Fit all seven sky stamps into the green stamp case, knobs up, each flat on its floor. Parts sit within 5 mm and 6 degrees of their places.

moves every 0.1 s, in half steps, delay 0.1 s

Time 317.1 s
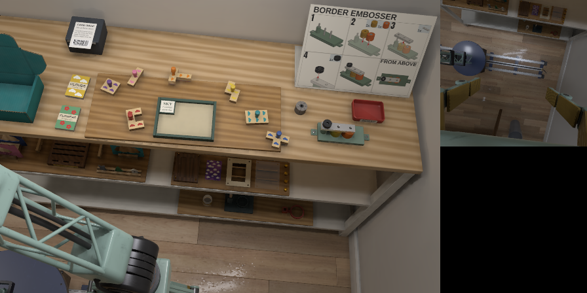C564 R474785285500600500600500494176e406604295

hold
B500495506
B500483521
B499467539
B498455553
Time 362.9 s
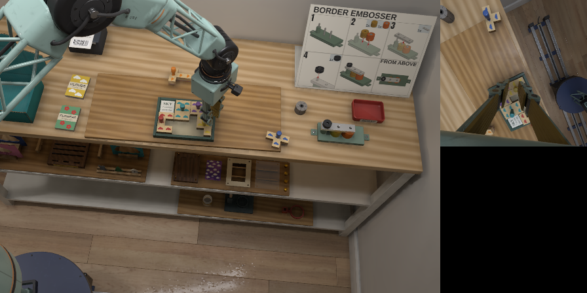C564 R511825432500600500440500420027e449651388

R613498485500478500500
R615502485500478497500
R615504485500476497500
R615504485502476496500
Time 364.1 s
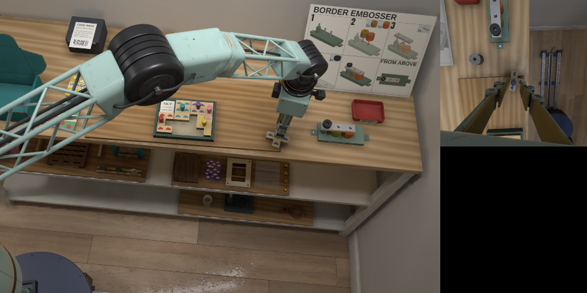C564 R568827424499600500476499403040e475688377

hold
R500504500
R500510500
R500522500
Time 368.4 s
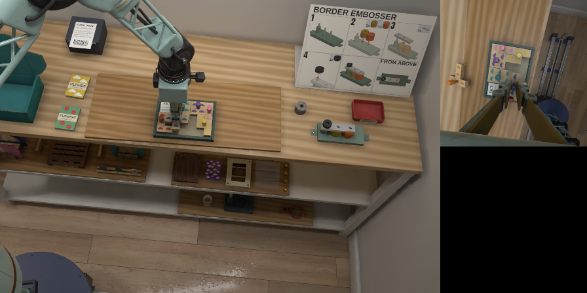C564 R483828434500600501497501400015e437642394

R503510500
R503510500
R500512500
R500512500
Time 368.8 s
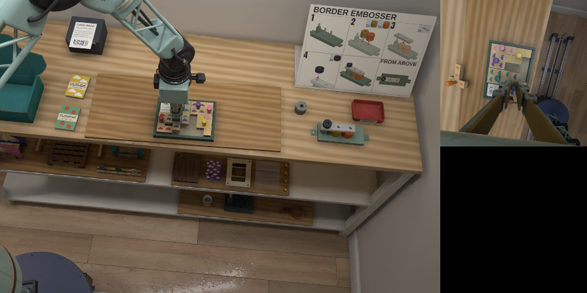C564 R483830434499600501497501400015e438644395

R500512500
R500510500
R498510501
R500510500
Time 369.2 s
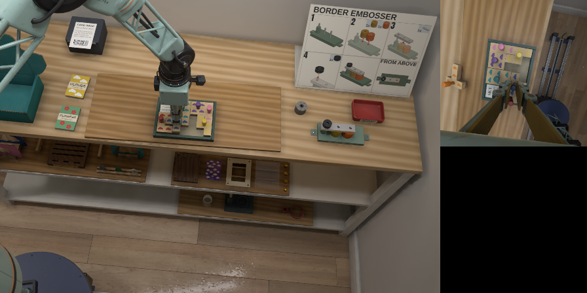C564 R483833434500600501497501400015e439645395

R500510500
R500508500
R500506500
hold
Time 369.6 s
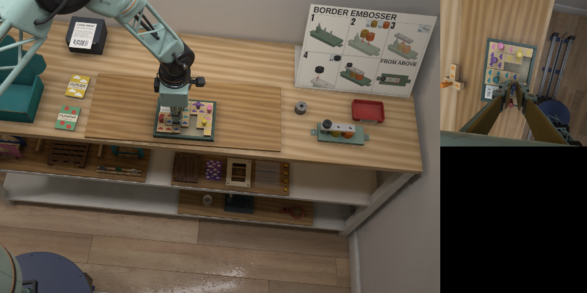C564 R483835434500600501497501400015e439647396

hold
hold
R500500500500500500512
hold
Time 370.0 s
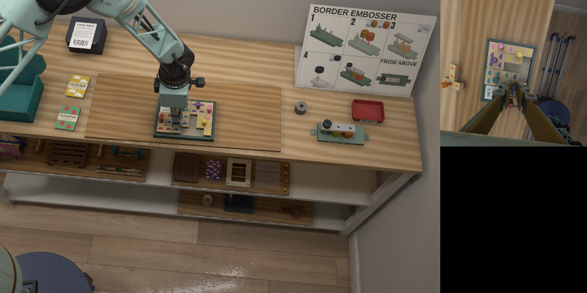C564 R483835434500600501497501400015e440647396

hold
hold
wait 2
R500492500
R500480500
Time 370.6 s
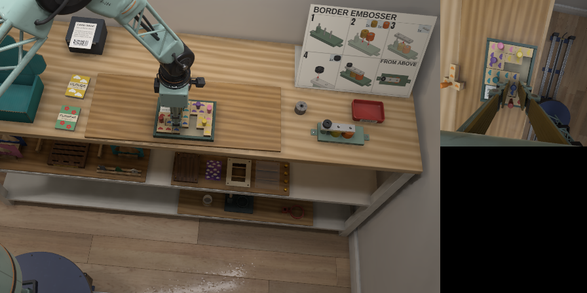C564 R483835434500600501497501400027e440647396

R500460503
R499450508
R497454530497500500500
R494470554493500500513
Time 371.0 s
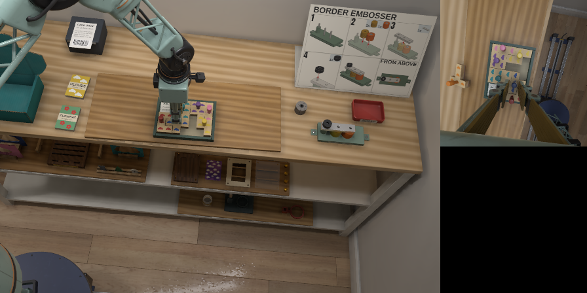C564 R483828435500600502497502400027e437642394

R492488585491502501500
R491498600491502501500
R490502609490502500500
R487502611490502500500
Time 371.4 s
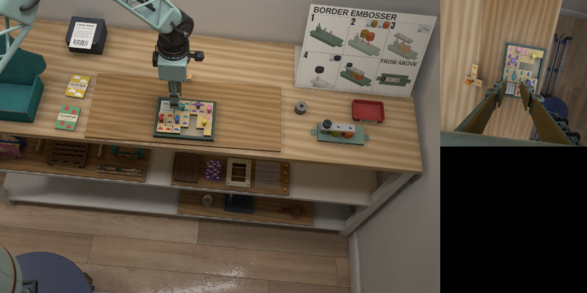C564 R482824450499600496496496400040e431645403

R487502611492502499500
R488506610492502499500
R489514604493502497500
R492520595494502499500
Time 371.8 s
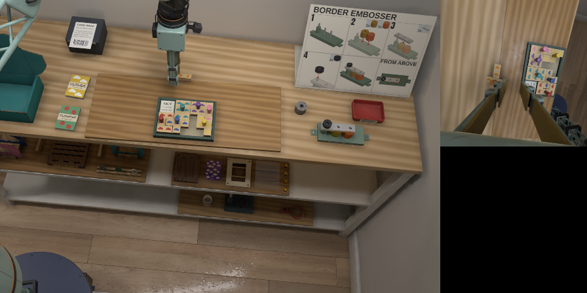C564 R479824470499599489495489401040e426658418

R493520569
R498516541502500499500
R499508516503500498500
hold
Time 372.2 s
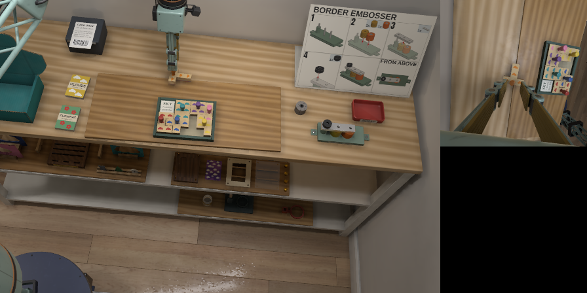C564 R478827488498599483494483402040e424670428

hold
hold
R500500500
hold
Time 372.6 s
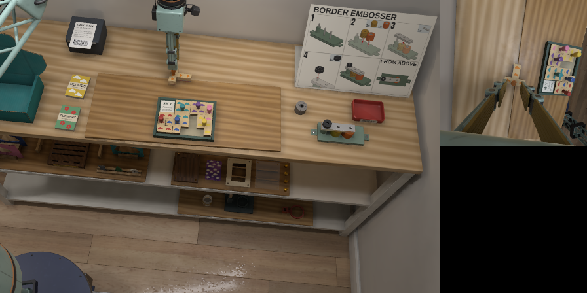C564 R478827489499599485493484401040e424670428

R500502500
R500506500
R500516497
R499528496
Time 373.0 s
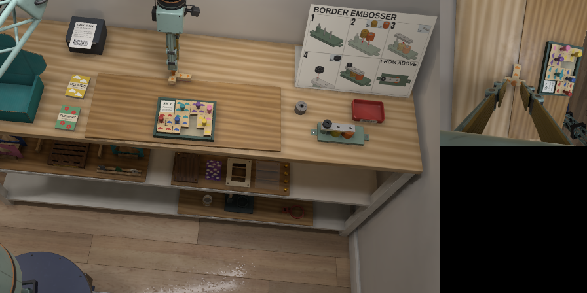C564 R478828489499599485494485401040e424670428

R501536494
R499536496
R499530496500500500488
R499520496
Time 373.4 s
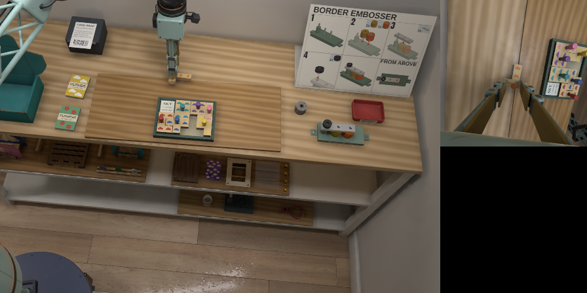C564 R477835488499599484493484401040e425674429

R500512497
hold
hold
hold
R500498500500500500480
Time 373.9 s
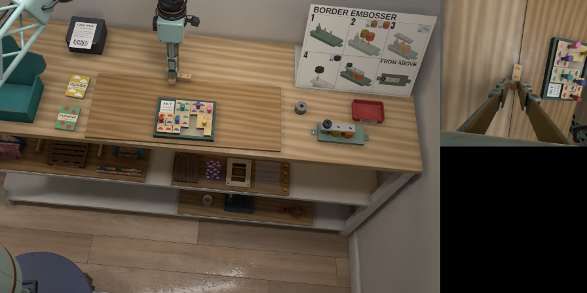C564 R477838487499599484493484401028e426676429

hold
R500500500
hold
hold
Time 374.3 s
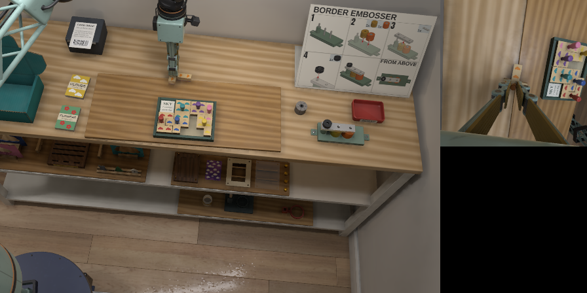C564 R477837487499599484493484401018e426675429

hold
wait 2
R500490500
R500476500
R503452490501492502500
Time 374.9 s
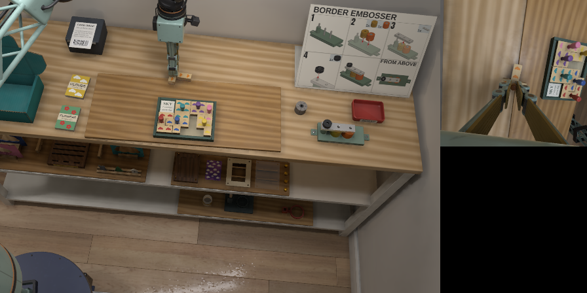C564 R477837487499599484493484401015e425675429

R508436477502480503500
R515430449503462508500
R522438425504444509500
R527460414505436511500
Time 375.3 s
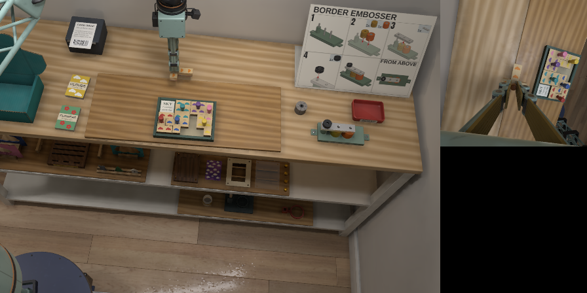C564 R479825482500599487509487401015e425663423

R527478411504432512500
R527494414503434510500
R527498414504434509500
R525498415506436508500
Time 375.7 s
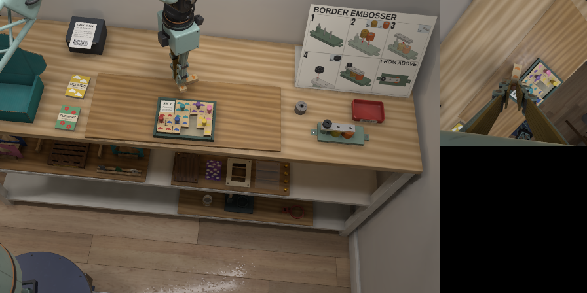C564 R484820464498600491555493417015e430651410

R526498417506436505500
R526500417505434504500
R525500418505436504500
R524500421505438504500
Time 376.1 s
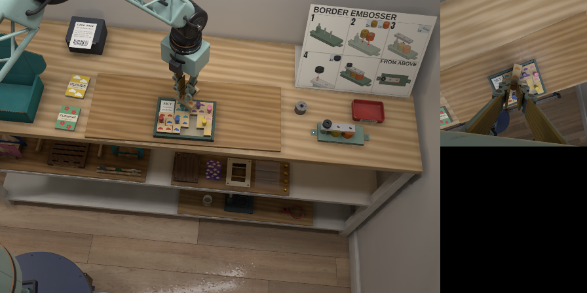C564 R490820446498600496587500452015e435645398

R524504424505442504500
R521512433504448502500
R515522449503460500500
R508536474502478499500
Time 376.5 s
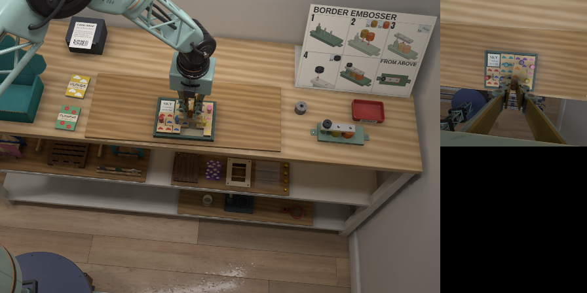C564 R494821431496600500600504492015e441641388

R503538490500492500500
R502530499
R500516500
R500506500
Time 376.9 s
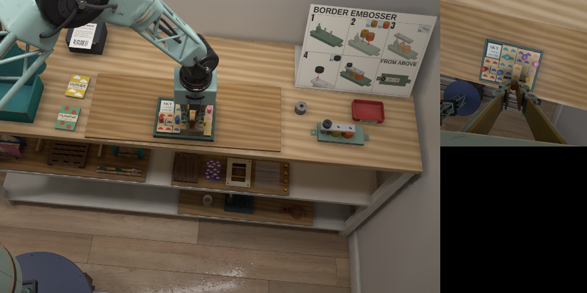C564 R496828427496600500600504502015e445646387

hold
hold
hold
R500502500
R499506498
